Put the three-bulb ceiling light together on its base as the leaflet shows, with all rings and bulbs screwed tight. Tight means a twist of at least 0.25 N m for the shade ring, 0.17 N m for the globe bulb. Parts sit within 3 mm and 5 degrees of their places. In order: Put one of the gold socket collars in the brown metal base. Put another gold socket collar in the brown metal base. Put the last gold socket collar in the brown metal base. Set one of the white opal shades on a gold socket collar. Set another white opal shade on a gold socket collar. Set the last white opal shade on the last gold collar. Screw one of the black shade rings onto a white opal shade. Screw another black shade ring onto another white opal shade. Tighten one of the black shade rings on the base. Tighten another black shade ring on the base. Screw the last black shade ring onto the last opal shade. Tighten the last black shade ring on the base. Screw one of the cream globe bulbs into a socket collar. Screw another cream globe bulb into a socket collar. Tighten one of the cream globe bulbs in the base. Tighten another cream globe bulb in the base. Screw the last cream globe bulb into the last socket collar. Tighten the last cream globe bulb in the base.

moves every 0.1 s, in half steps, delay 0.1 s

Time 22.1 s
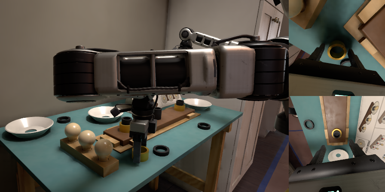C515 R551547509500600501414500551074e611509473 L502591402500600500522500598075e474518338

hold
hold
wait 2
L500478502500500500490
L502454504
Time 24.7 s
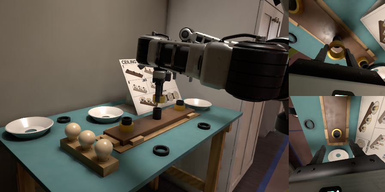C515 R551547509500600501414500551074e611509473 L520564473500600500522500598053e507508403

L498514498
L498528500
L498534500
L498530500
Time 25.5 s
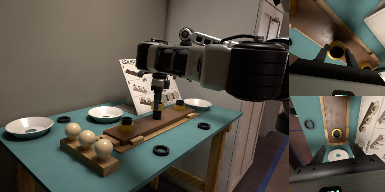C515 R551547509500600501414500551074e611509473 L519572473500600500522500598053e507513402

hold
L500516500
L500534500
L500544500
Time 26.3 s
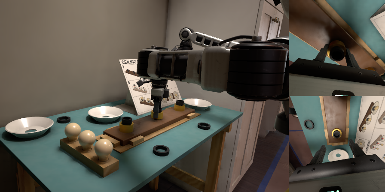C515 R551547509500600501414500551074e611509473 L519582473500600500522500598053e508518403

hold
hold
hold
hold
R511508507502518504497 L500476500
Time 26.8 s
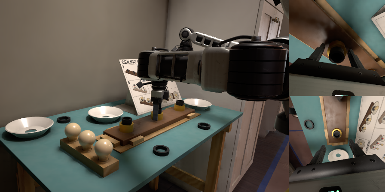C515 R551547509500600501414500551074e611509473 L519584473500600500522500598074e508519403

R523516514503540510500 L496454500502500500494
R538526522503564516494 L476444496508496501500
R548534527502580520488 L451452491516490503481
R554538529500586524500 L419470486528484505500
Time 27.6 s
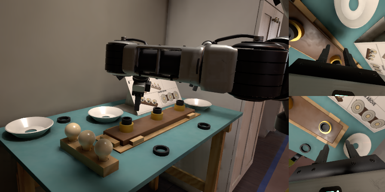C515 R569559519476597511501489599047e640524477 L494571468494596529506471596031e488513384

R553538531483586533494e574536483 L393510480540478500491
R554536529479584534500e574530479 L397524482545480496500
R554534529477582536494 L407538483545480496500
R553534531472580538500 L433544488536484497500
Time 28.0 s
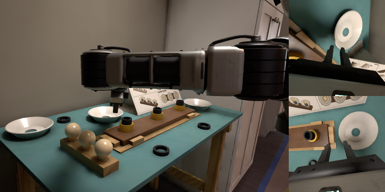C515 R580567525462591518561510579035e656531474 L472575464489582556491443582022e478518364

R553536531470580539494 L462540494526490496500
R554536529466578541500 L484524499514494497500
R554534529464574543494 L494508499
R556534529462572543500
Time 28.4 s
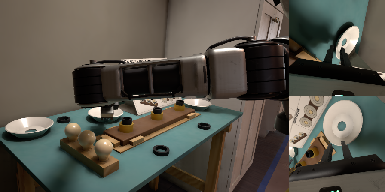C515 R592575532449582524585545526023e669536468 L464582463486572568485431570022e477525356

R552534529462568543497
R542526524467554535500
R531518517476538526500
R515510509487520513500
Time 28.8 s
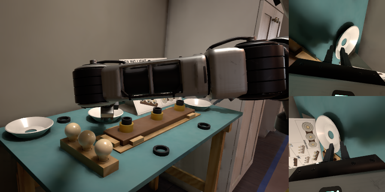C515 R602581537438573529569568475020e677539463 L464582463486572568485431570022e477525356

R506504503
hold
hold
R496508500 L501504506
R494516501 L503510512
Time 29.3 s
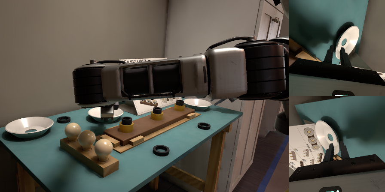C515 R603582538437572530565569469020e678539462 L464582463486572568485431570022e477525356

R489520505 L503516516
R487520507 L500520518
R485518507e485504507 L498520518
R487516507 L497516514
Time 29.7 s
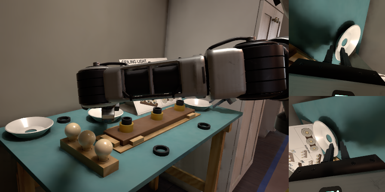C515 R601585539437572530565569469020e675542462 L465585466486572568485431570022e478527360

R491510505 L497512510
R494506501 L499508506
L500504504
R500502500
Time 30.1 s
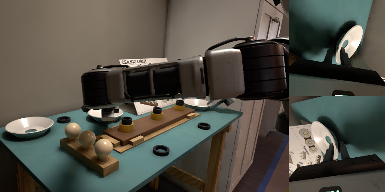C515 R599588540438572530565569469020e673542463 L464588469486572568485431571022e479528363

hold
R500500500500500500480 L500498500500500500478
hold
hold
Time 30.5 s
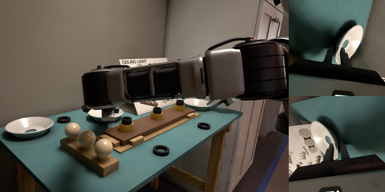C515 R599588540438572530565569469009e673542463 L464588469486572568485431571011e479528363

hold
hold
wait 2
R498482496 L503482494500502502500
R491462489 L505460484e488474479
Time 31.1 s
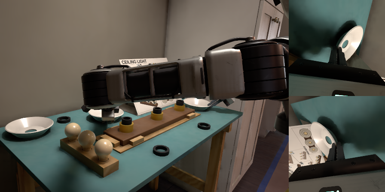C515 R599588540437572530565569468004e673542463 L464587469486572568484431570004e479528363

R473440471 L517440463502506500500e481462450
R456436450 L530436437502510500500
R445434439502498504500 L537436423502512500500
R444436435 L539436421502514500500
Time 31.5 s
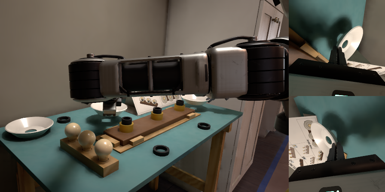C515 R592576532438573530566569469004e676539463 L469576458489572568489431572004e476522353

R444438435 L539438421502514500500
R446436435 L537438421502512500500
R444436437 L537438421500512498500
R444438437 L539436421500514498500
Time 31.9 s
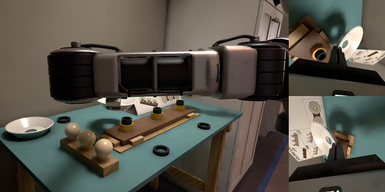C515 R580563518438572530565569469004e676536464 L477563441495572569496431572004e475516334

R446440437 L539438421502514500500
R449442439 L537438425502512500500
R458452450 L530450438502510500500
R469466465 L520464458502508500500
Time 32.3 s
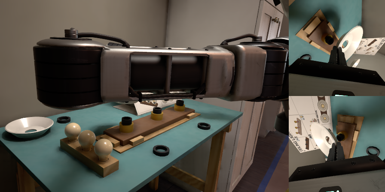C515 R569550504437572530565569469004e669536468 L485550424502572569502431572004e478512317

R484482482 L510482479
L505492494
hold
hold
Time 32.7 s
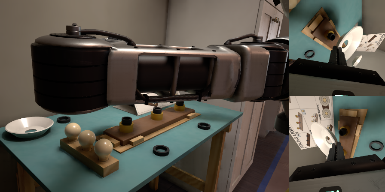C515 R566547501437572530565570469004e666535470 L487547420504572569504431572004e480511311

R502520500 L498520500502500498500
R502544502498500502500e511508491 L498542500
R500564502496500502500e513514489 L500564500500500496500
R502572502 L500572500500500496500
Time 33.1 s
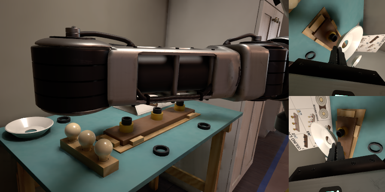C515 R566554501437572529565569468004e667537469 L487553420504572569503431572004e481512311

R502568502498500502500 L500570498500500496500
R502554502 L500556498
R502538500 L500538500500500498500
R500528500 L500528500
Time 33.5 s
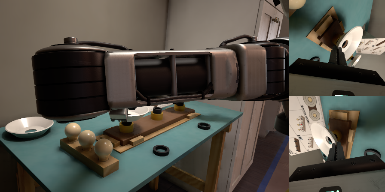C515 R566567502437572527565569467004e669541466 L487567420506572569502431572004e480515312

R500526500 L500524500
R500526498 L500524500
R500516498 L500516500
hold
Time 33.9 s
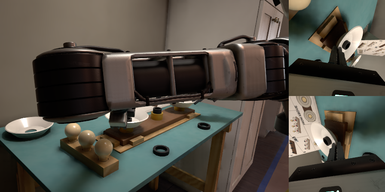C515 R566573502437572527565569467004e669543465 L487573421507572569501431572004e480516313

R502500500500500500500
hold
R500500500500500500516 L500502500500500500516
hold
hold
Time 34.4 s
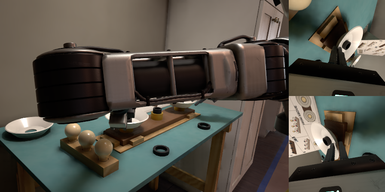C515 R566573502436572527564569467015e669543465 L487573421507572569501431572004e480516313

hold
R502498500 L500496498
R511484495 L499480488
R519466492 L496460476498498500500
R527444488 L486440473494492499500
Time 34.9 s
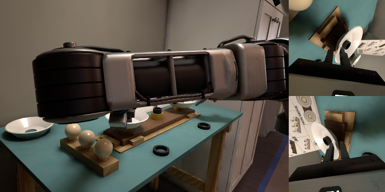C515 R567572501436572527564569467020e670543465 L487571420507572569501431572020e480515312

R527428488 L472432481490482497500
R517414492 L437450504484466495500
R506410497 L405478527478452494500e473494558
R500424500 L392494542478444494500e469492579
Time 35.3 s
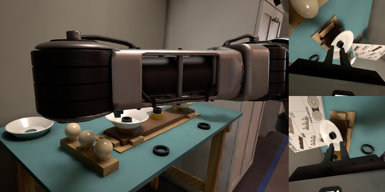C515 R572557499436572528564569467020e674536465 L480559416499577564489436576020e481513309

R500446500 L390498542482442498500e472494584
R500474500 L390502540486442501500e478496586
L390502540488442503500
L390506540491440507500
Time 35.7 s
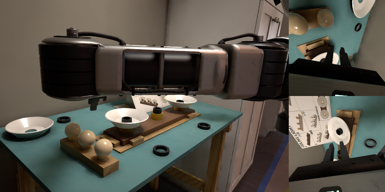C515 R573545499437572527564569467020e672533468 L456558425478585548455448572020e475512327

R500500500 L390512540495438510500
L396532537499434514500
L405552531502430518500
L422574523506430525500
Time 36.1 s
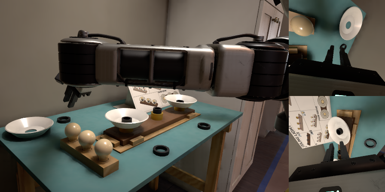C515 R573545499436572527564569467020e672533468 L433561433455585528429447547020e474512348

L440584515510436527500
L465578509510452523500
L482558504508470519500
L494532501505486511500
